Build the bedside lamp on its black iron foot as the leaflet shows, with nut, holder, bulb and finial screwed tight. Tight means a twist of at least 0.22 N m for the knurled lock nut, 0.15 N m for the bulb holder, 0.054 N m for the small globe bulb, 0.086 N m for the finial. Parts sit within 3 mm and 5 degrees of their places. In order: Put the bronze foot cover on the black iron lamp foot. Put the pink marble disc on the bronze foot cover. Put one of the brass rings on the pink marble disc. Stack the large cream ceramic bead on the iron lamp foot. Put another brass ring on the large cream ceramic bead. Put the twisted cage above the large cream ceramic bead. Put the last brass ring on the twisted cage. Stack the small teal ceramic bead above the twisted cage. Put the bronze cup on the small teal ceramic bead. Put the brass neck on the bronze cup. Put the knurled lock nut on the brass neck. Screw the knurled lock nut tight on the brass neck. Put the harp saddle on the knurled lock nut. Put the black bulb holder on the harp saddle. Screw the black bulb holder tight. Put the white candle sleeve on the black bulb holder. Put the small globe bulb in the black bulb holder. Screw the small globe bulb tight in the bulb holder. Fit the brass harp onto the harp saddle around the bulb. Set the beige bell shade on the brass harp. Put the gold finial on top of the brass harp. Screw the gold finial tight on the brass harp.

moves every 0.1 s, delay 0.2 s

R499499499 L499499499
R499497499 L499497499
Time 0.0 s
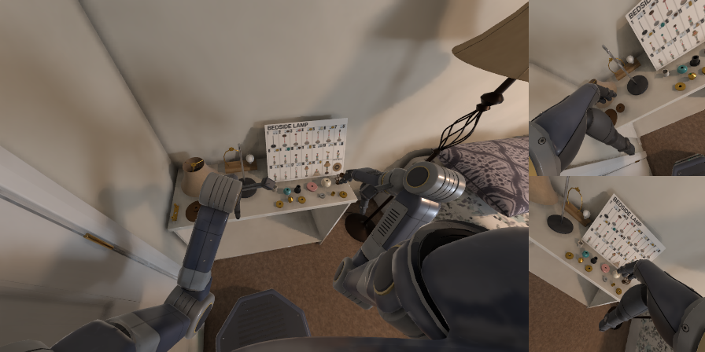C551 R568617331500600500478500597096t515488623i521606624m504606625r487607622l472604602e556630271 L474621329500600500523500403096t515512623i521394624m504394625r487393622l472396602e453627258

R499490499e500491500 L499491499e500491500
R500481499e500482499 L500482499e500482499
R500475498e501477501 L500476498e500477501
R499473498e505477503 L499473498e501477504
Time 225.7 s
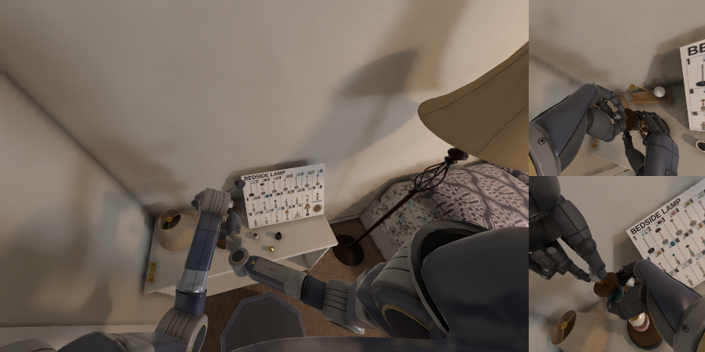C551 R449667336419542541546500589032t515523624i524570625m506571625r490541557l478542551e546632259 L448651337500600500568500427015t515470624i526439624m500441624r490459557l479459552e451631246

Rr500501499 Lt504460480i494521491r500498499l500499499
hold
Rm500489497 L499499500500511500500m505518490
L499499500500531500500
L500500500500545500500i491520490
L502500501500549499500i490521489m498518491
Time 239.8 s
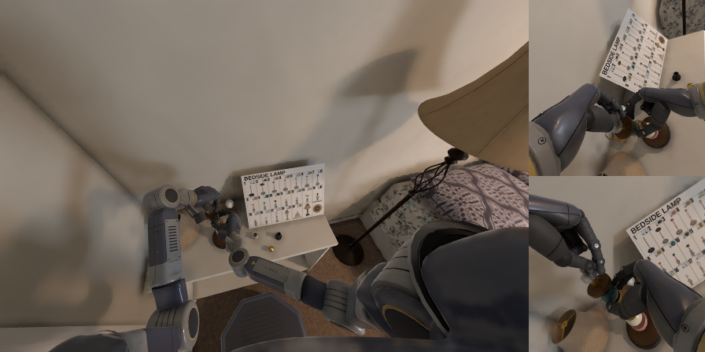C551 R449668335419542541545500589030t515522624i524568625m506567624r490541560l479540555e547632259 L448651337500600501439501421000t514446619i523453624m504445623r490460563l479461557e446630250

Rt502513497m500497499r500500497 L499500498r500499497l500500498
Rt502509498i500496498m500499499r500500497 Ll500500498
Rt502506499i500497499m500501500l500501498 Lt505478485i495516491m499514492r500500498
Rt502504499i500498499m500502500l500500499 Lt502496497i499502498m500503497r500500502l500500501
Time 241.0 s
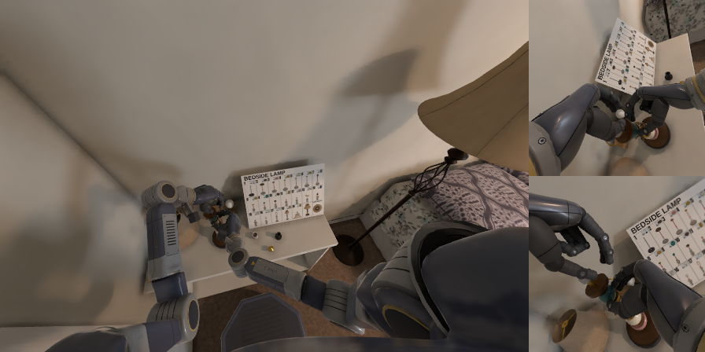C551 R449668336419542542546500589022t515528623i523566625m506563623r490542557l478542552e546632259 L448651337500600500432500426031t516474624i524429626m506429625r490460564l478461557e445630252

Rt501500500i501498500m500501500r500499502l501499502 L500499499500493500500t500492499
Rt501499500r500499503l501499503 L500499499500480500500t500493499
Ri500499500m500502501r500499503l501499503 L499500499500470500500
Rr500499503 L499500499501467500500l501500500
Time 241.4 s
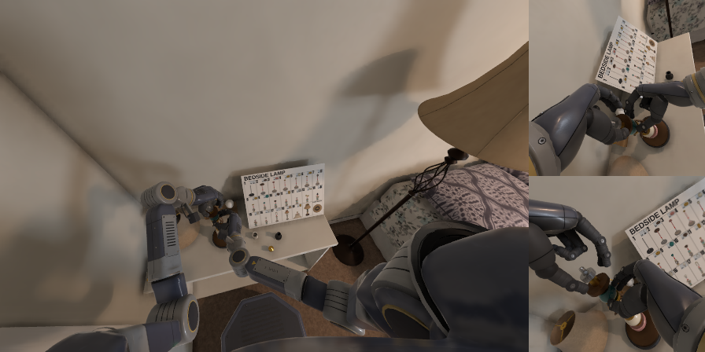C551 R449668336419542542546500589023t515527624i523566625m506564624r490542558l478541552e547632259 L448651337500600500436500423039t515482625i524429625m506428625r490460565l478461559e446630251

Rt501499501r500499503l500499502 L500499499501473500500
Rl500499502 L500499499500485500500t500499500
Rr500500502
Ri501500500l500500502 L500500500500500500500
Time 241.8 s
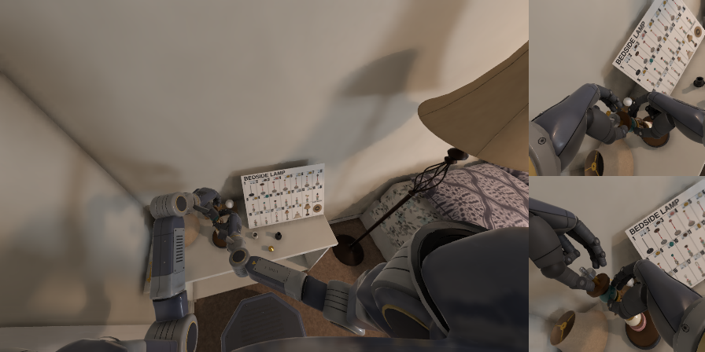C551 R449668336419542542546500589025t515526624i523566625m506566625r490541561l479540555e547632259 L448651337500600501471501404036t515479624i524429625m506428625r490460565l479461559e446632242

Rr500500502
hold
hold
Ri499498500m500501500
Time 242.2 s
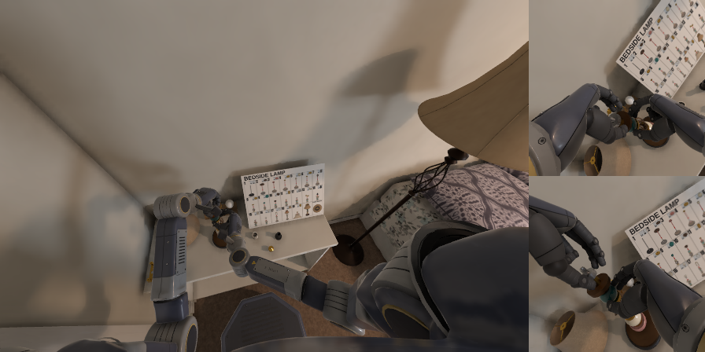C551 R449668336419542542546500589028t514523625i524568625m506566625r490541563l478539558e547632259 L448651337500600500479500402035t515478624i524429625m506428625r490460566l479461559e446632242

hold
Lt500496500i500505500m500505500
hold
Lt500496500i500505500m500505500
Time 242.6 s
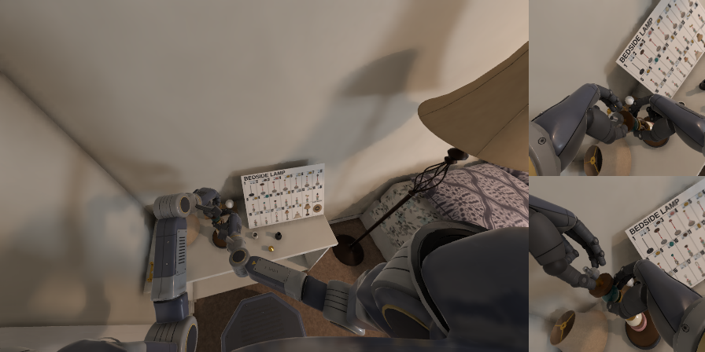C551 R449668336419542541546500589030t514523625i524569626m506567625r490541564l478540558e547632259 L448651337500600500479500402035t515478624i524429625m506428625r490460566l479461559e446632242

Lt500496500i500505500m500505500
Li500505500m500505500
Lt499496500i500505500m500501500
Lt499501500i500506500
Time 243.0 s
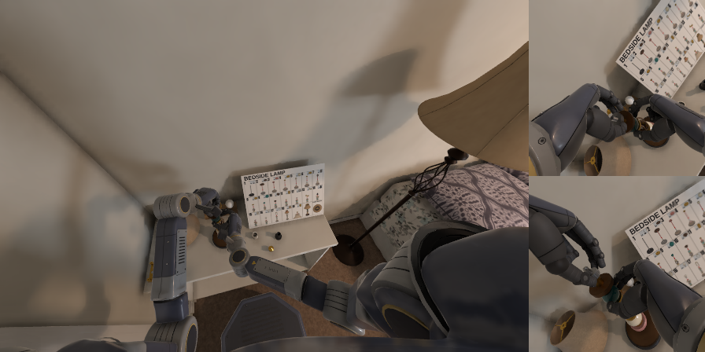C551 R449668336419542541546500589030t514522625i524569626m506567625r490541564l478540558e547632259 L448651337500600500479500402025t516474624i524435625m506433626r490460565l479461559e446632242

Li500506500
Li500506500
Li500506500
Li500506500
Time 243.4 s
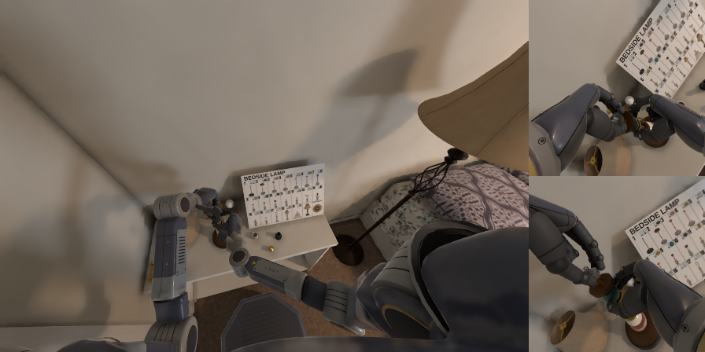C551 R449668336419542541546500589031t514522625i524569626m506567625r490541564l478540558e547632259 L448651337500600500479500402021t515474624i524442626m506434626r490460566l479461559e446632242

Lt501493499i499503499m500504499
Lt502481495i497507496m500510496r500499498l500500498
Lt502476493i497509495m499512495r500500497
Lt502475491i497511494m499514494l501500497
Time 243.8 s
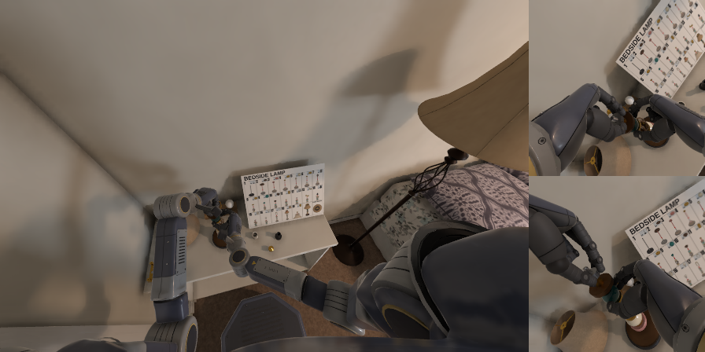C551 R449668336419542541546500589031t514522625i524569626m506567625r490541564l478540558e547632259 L448651337500600500478500402016t515472624i524447626m506435626r490460565l479461559e446632242

Lt502474489i498510495m499516493r500500497
Lt502473488m499518492r500500497l501499498
Lt500474487i498509495m499519490l500500498
Lt500472485i497511494m499521489r500500497l500500498
